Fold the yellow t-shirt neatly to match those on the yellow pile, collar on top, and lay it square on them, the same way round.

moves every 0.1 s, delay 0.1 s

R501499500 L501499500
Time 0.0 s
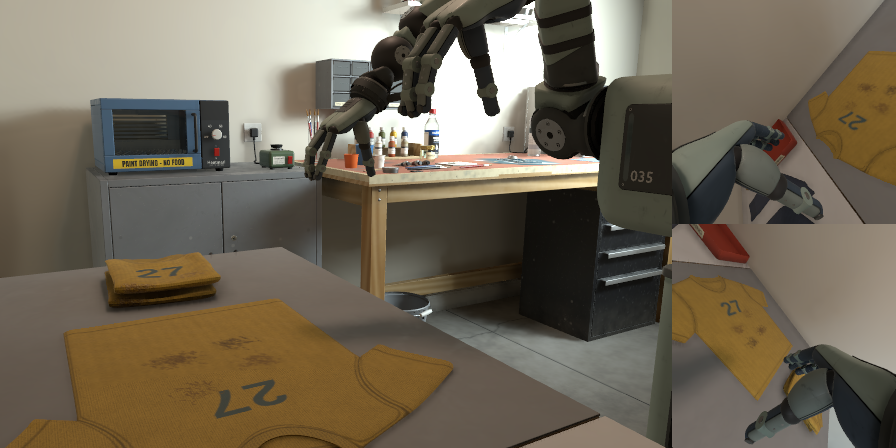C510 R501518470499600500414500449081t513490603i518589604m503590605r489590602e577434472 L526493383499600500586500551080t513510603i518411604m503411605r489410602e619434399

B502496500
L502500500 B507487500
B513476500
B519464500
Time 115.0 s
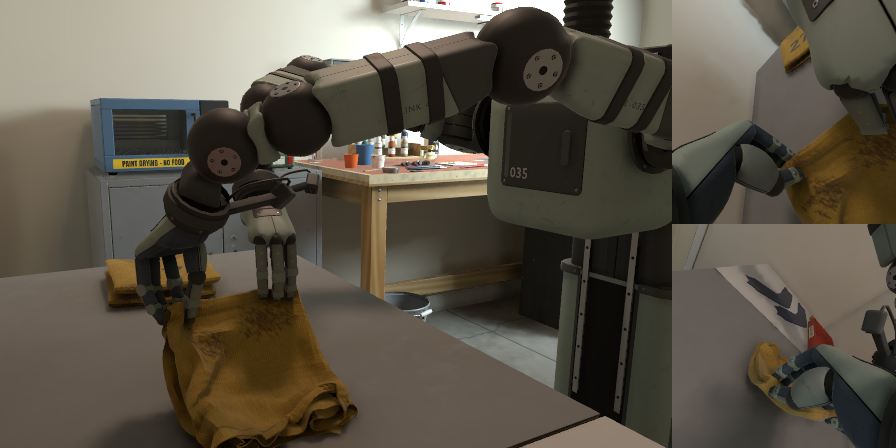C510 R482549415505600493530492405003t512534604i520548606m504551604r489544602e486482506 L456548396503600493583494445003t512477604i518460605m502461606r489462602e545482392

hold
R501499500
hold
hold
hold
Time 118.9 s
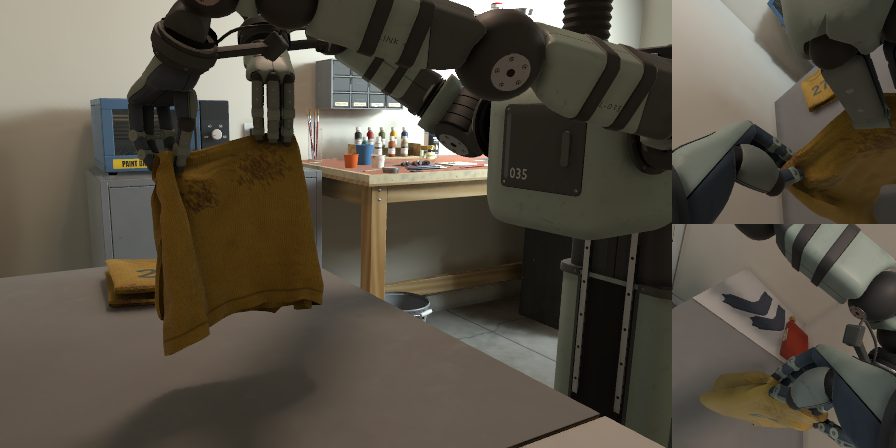C510 R481503420501600498519498402003t511534604i520547606m504551604r489544602e496459510 L453508406499600500578501437003t513477604i518460605m502461606r489462602e542481402

hold
hold
hold
hold
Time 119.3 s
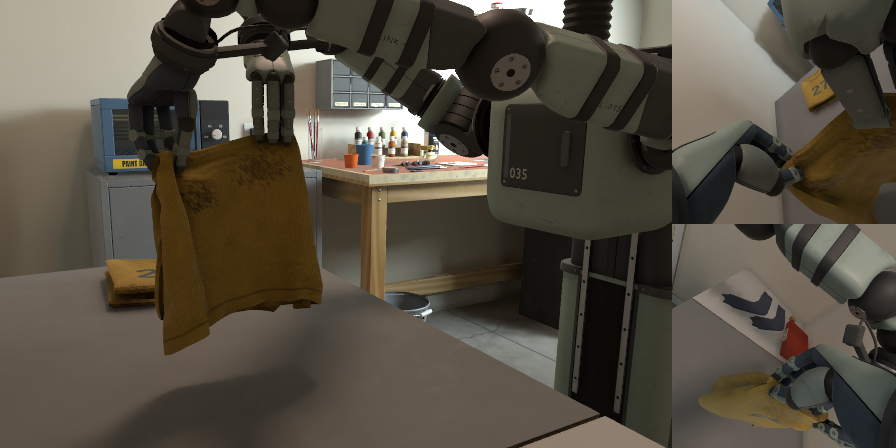C510 R481503420501600498519498402003t511534604i520547606m504551604r489544602e496459510 L453508406499600500578501437003t513477604i518460605m502461606r489462602e542481402

hold
hold
hold
hold
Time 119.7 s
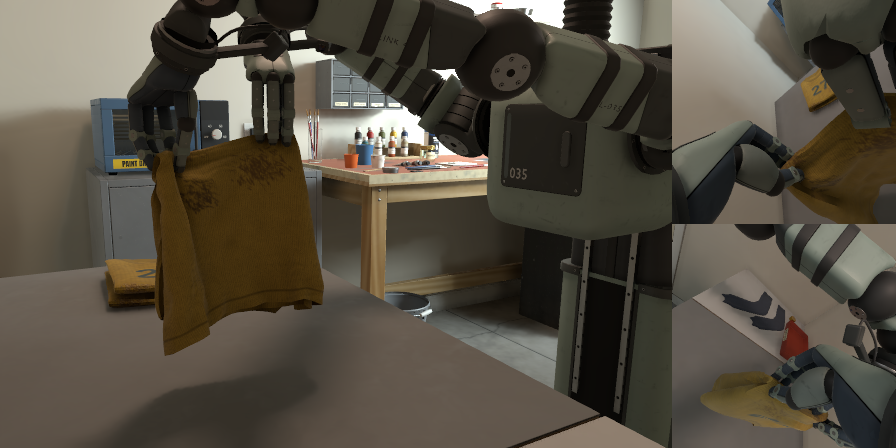C510 R481503420501600498519498402003t511534604i520547606m504551604r489544602e496459510 L453508406499600500578501437003t513477604i518460605m502461606r489462602e542481402

hold
hold
hold
hold
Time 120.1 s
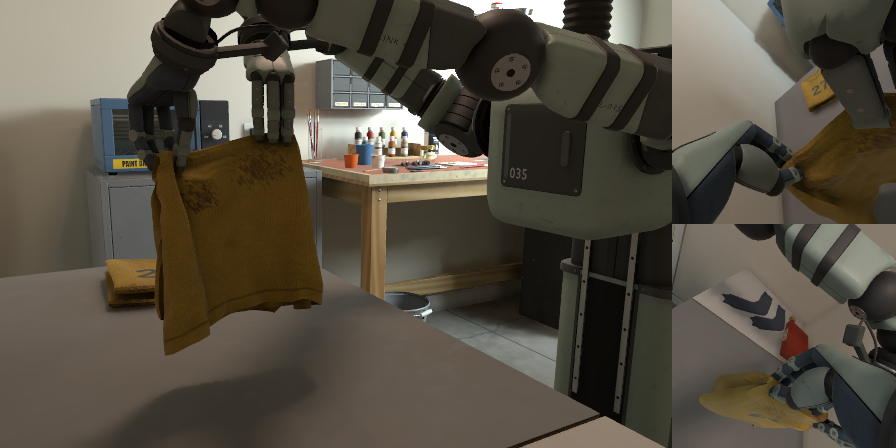C510 R481503420501600498519498402003t511534604i520547606m504551604r489544602e496459510 L453508406499600500578501437003t513477604i518460605m502461606r489462602e542481402

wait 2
B500499500
B500495500
B500489500
B499482500
B499475500
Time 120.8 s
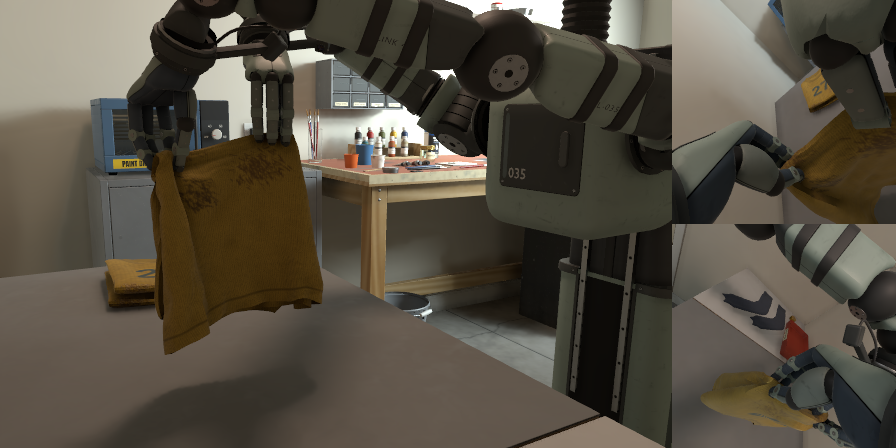C510 R481503422501600498519498402003t511534604i520547606m504551604r489544602e495459512 L452508407499600501578501437003t513477604i518460605m502461606r489462602e541481404

B499469500
B499464500
B499460500
B499455500
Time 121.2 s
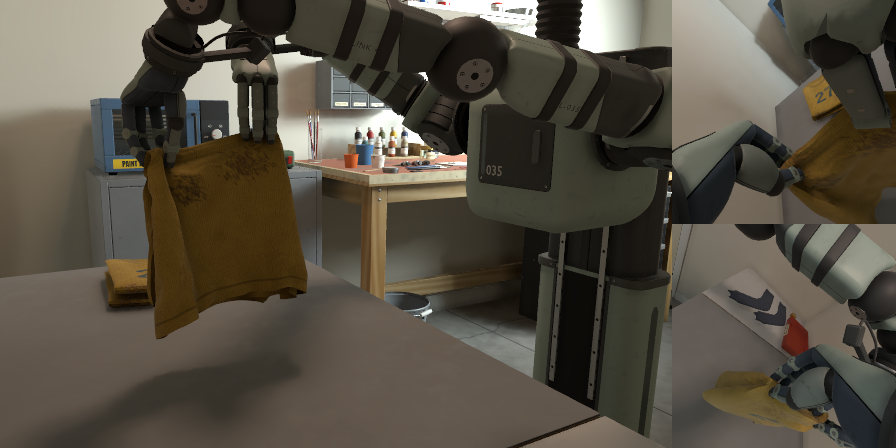C510 R475503432501600498519498402003t511534604i520547606m504551604r489544602e489459524 L447508417499600500578501437003t513477604i518460605m502461606r489462602e535481416

B498451500
B498447500
B498443500
R502499501500500501500 B498439500
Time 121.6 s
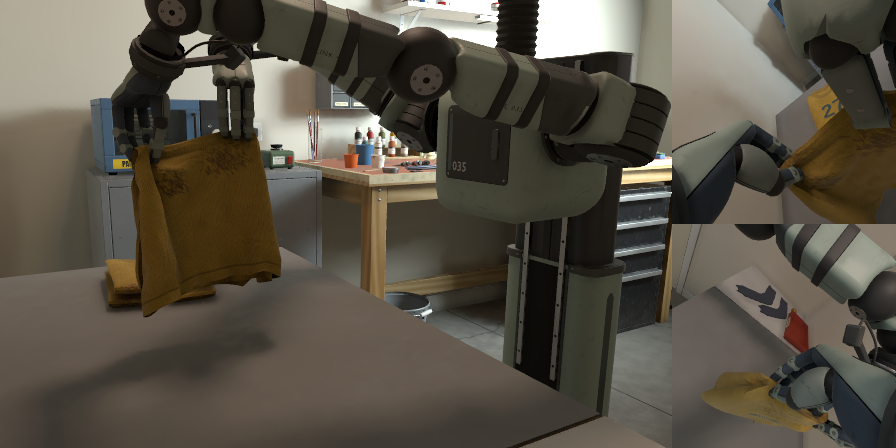C510 R464503452501600498519498402003t511534604i520547606m504551604r489544602e478459542 L435508438499600500578501437003t513477604i518460605m502461606r489462602e524481434

B498438500
B498437500
B498435500
B498436500
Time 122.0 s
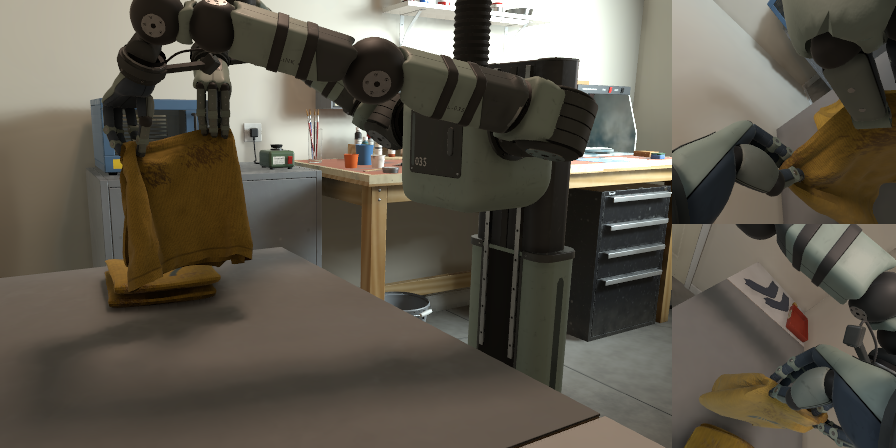C510 R450503477500600498519498402003t511534604i520547606m504551604r489544602e465458567 L422508462499600500578501437003t513477604i518460605m502461606r489462602e511481459

B498436500
B498437500
B498438500
B498440500
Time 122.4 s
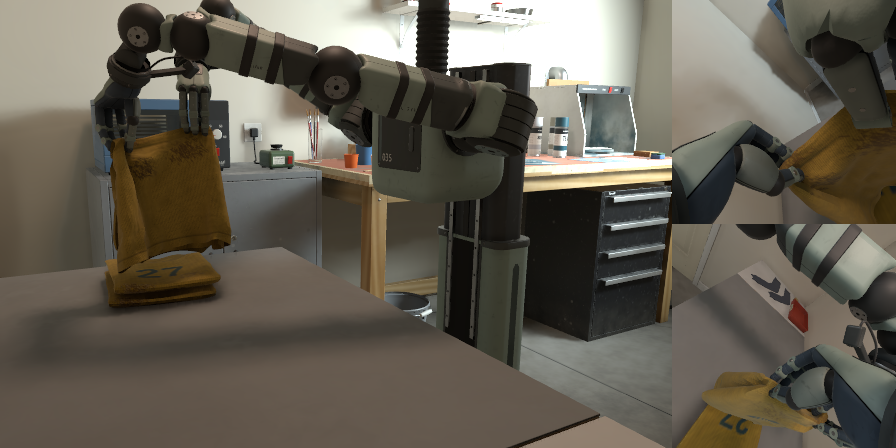C510 R436503502500600498519498402003t511534604i520547606m504551604r489544602e451458592 L408508488499600500578501437003t513477604i518460605m502461606r489462602e497481484

B498443500
B498447500
B498451500
B499454500
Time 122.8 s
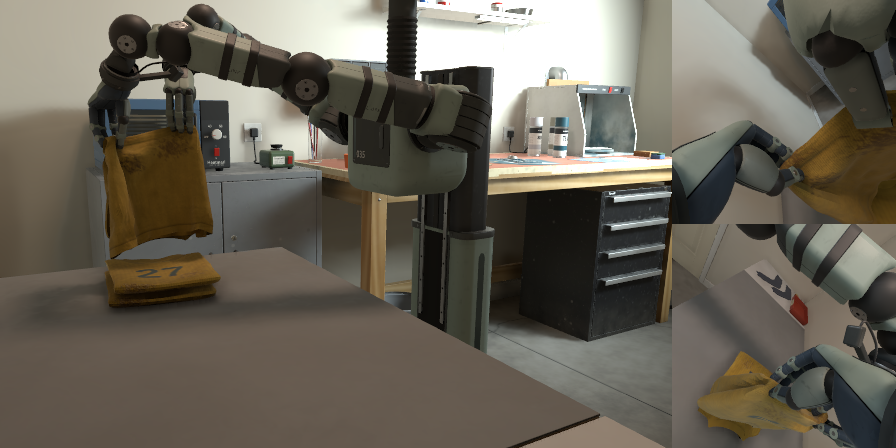C510 R424503525500600498519498402003t511534604i520547606m504551604r489544602e439458614 L395508510499600500578501437003t513477604i518460605m502461606r489462602e485481506

B499460500
B499464500
B499470500
B499476500
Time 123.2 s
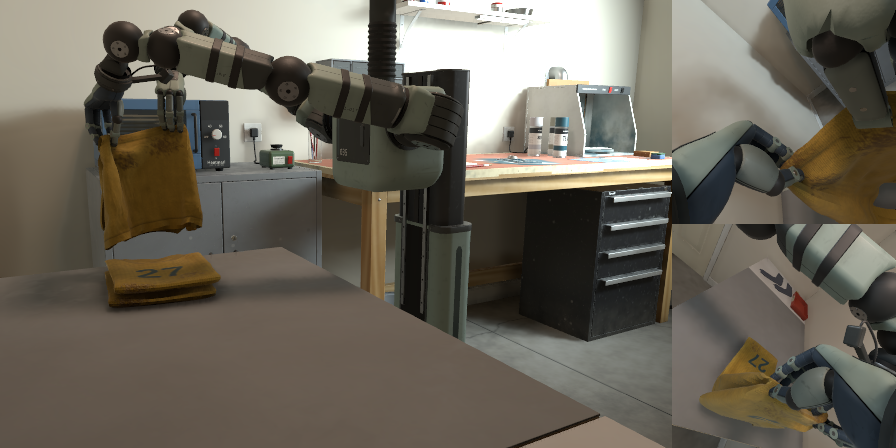C510 R415503541500600498519498402003t511534604i520547606m504551604r489544602e430458630 L386508526499600500578501437003t513477604i518460605m502461606r489462602e476481522

B499482500
B499488500
hold
hold
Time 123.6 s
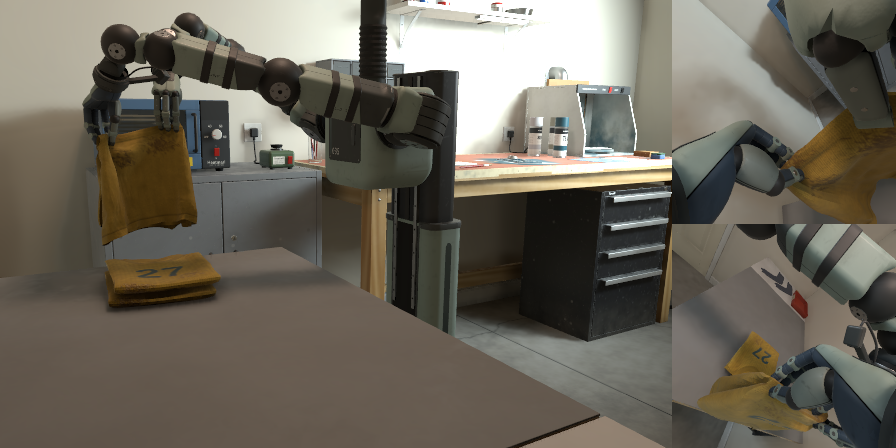C510 R411503549500600498519498402003t511534604i520547606m504551604r489544602e426458638 L382508534499600500578501437003t513477604i518460605m502461606r489462602e472481530

hold
hold
hold
hold
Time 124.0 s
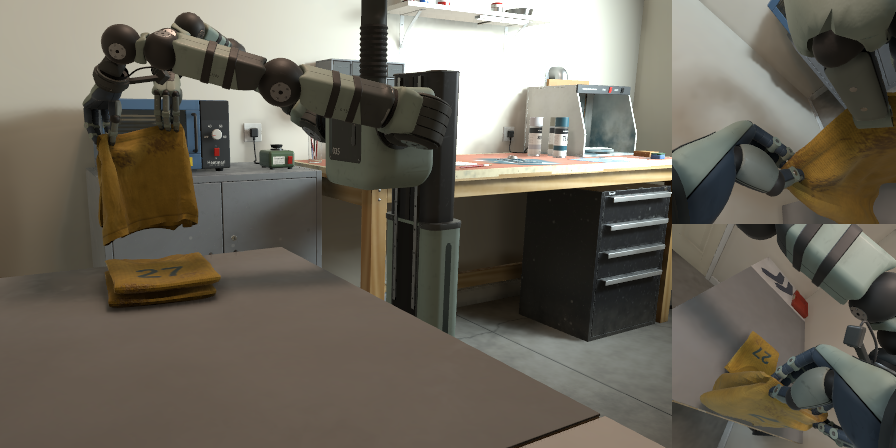C510 R411503548500600498519498402003t511534604i520547606m504551604r489544602e426458638 L383508533499600500578501437003t513477604i518460605m502461606r489462602e472481530

hold
hold
hold
hold
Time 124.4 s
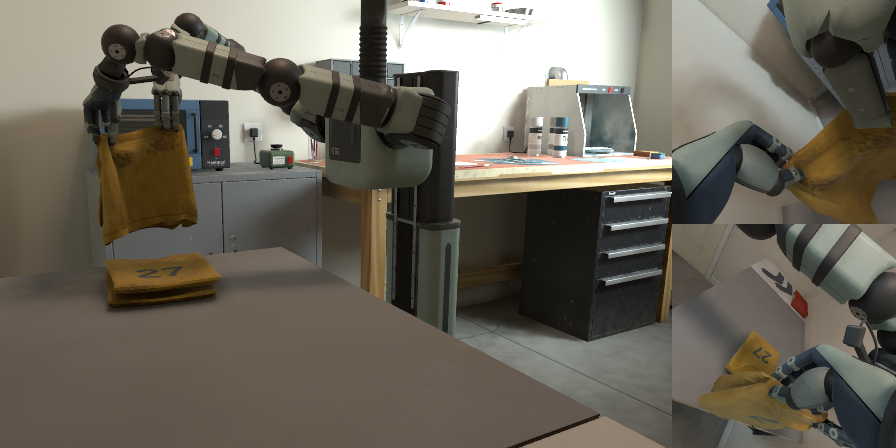C510 R411503549500600498519498402003t511534604i520547606m504551604r489544602e426458638 L383508534499600500578501437003t513477604i518460605m502461606r489462602e472481530

hold
hold
hold
hold
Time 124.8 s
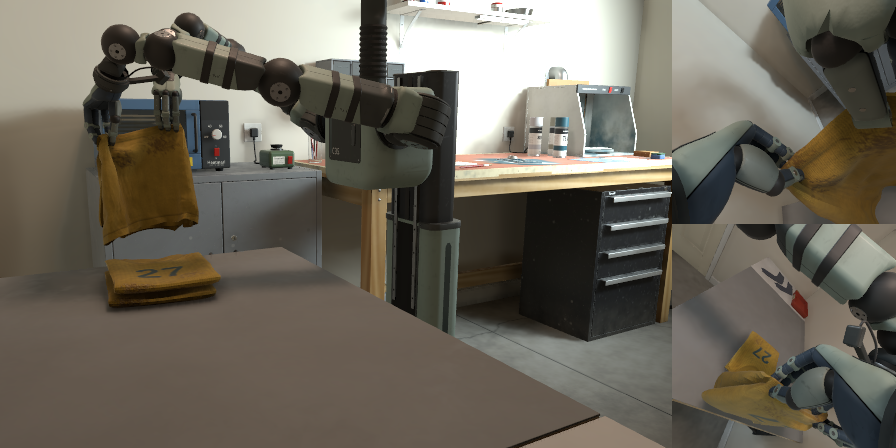C510 R411503549500600498519498402003t511534604i520547606m504551604r489544602e426458638 L383508534499600500578501437003t513477604i518460605m502461606r489462602e472481530

hold
hold
hold
hold
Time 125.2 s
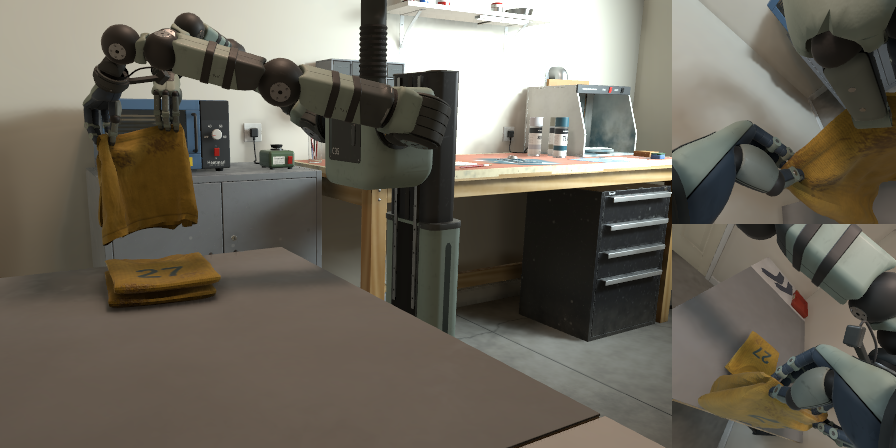C510 R411503549500600498519498402003t511534604i520547606m504551604r489544602e426458638 L383508534499600500578501437003t513477604i518460605m502461606r489462602e472481530

hold
hold
hold
hold
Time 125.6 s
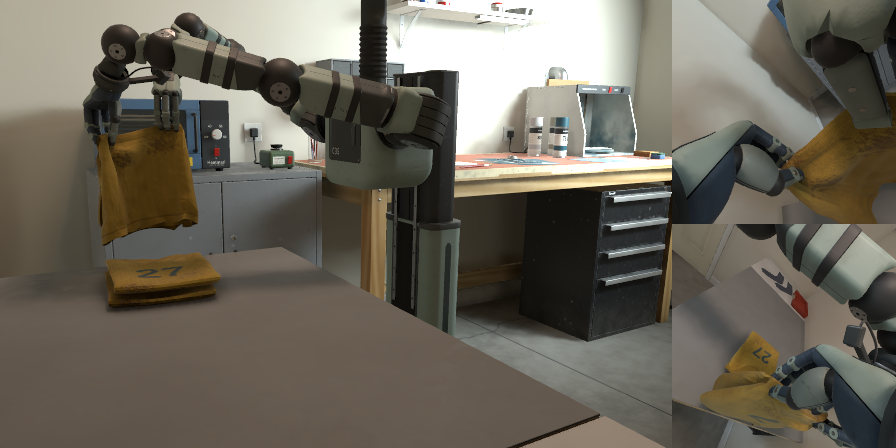C510 R411503549500600498519498402003t511534604i520547606m504551604r489544602e426458638 L383508534499600500578501437003t513477604i518460605m502461606r489462602e472481530

hold
hold
hold
hold
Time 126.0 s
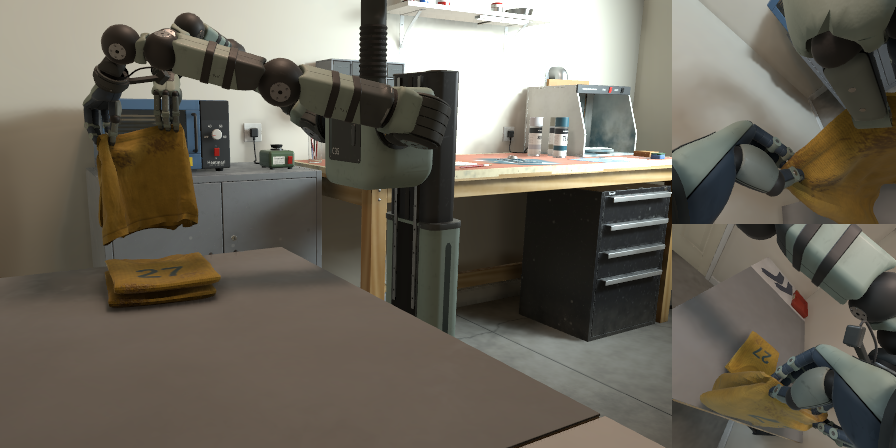C510 R411503549500600498519498402003t511534604i520547606m504551604r489544602e426458638 L383508534499600500578501437003t513477604i518460605m502461606r489462602e472481530

hold
hold
hold
hold
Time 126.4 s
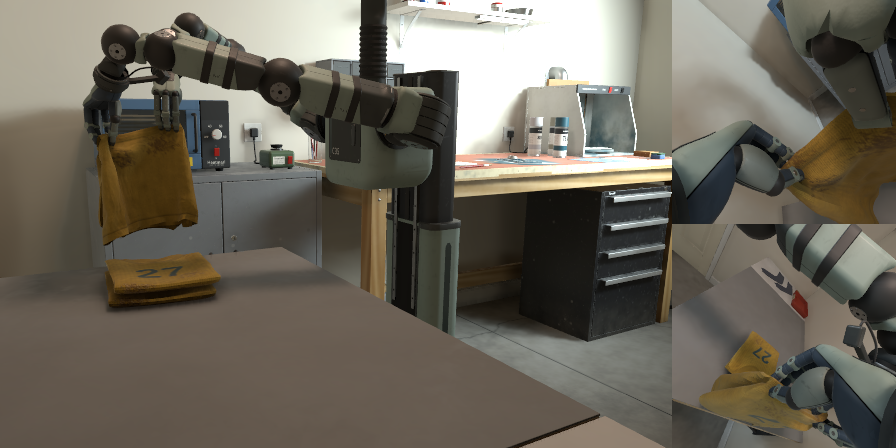C510 R411503549500600498519498402003t511534604i520547606m504551604r489544602e426458638 L383508534499600500578501437003t513477604i518460605m502461606r489462602e472481530

R502504500 L504504500e503495494
R502509500 L504508500501500501500e506488489
R502513499501500501500 L504509499e507490490
R501514499502500501500 L504510499502500501500
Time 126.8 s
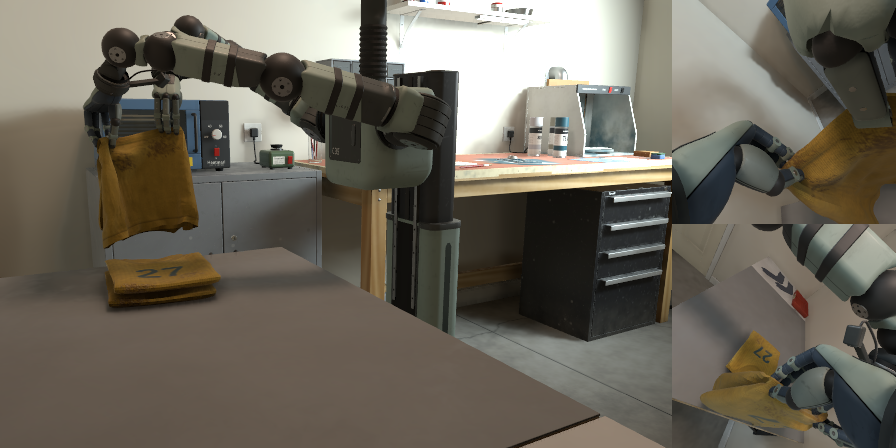C510 R411505549500600498519498402003t511534604i520547606m504551604r489544602e425460639 L383510534499600501578502437003t513477604i518460605m502461606r489462602e473478528

R502515499 L504511500502499501500
R502515499502501501500 L504512500502499501500
R502514498502501501500 L504510498502500501500
R504512496502501501500t505530484 L504509497502500502500
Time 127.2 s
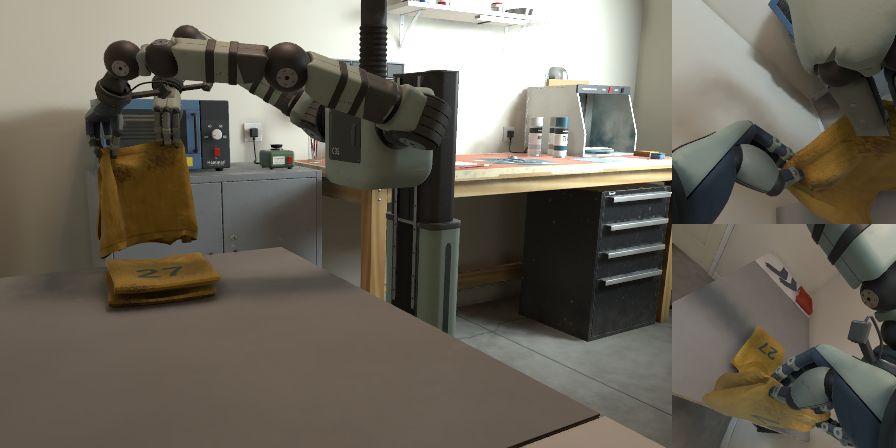C510 R411511548499600500519501402003t511534604i520547606m504551604r489544602e424461638 L383514534498600503578504438003t513477604i518460605m502461606r489462602e475474523

R505510494502501502500 L506508495503500502500
R506509492502501502500 L507506493503500502500
R506507491502501501500 L507505493
R506505492502500501500 L506504494501500501500
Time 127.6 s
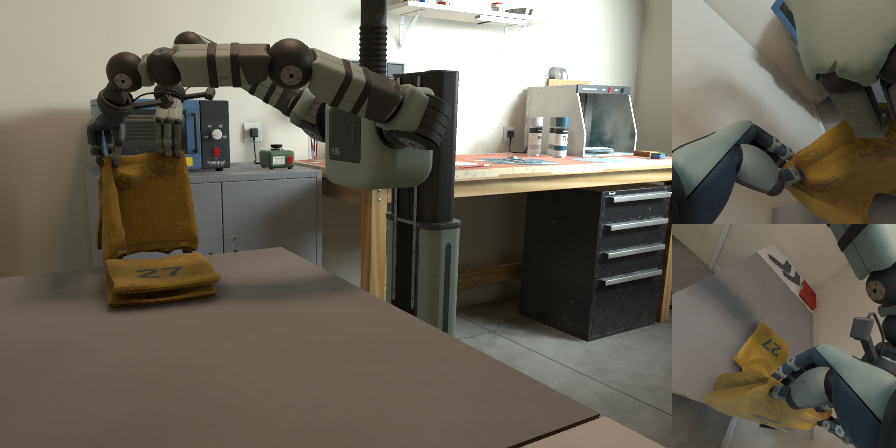C510 R412517546497600504517504402002t511534604i520547606m504551604r490543601e423462635 L384519532495600507578509438003t512477604i518460605m502461606r489462602e478473519

hold
L503500500501500500500
R501499501
hold
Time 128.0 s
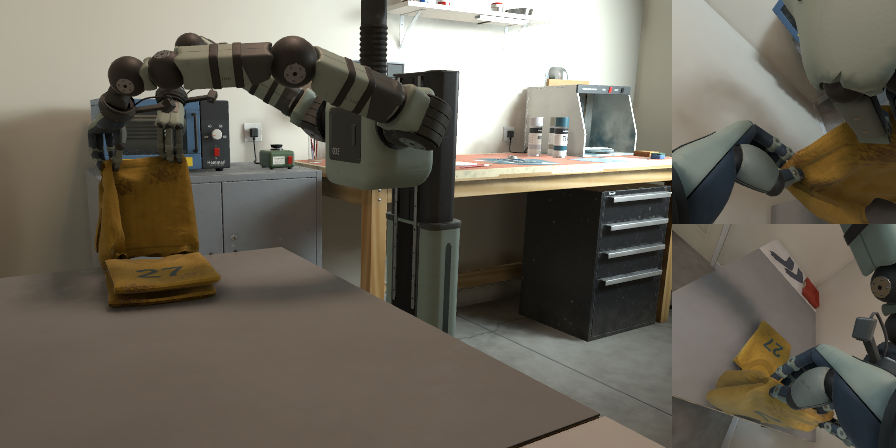C510 R413519544496600506517506402002t511534604i520547606m504551604r490542601e424462632 L385520530494599509578510438003t512477604i518460605m502461606r489462602e479473516

L502499500
hold
hold
hold
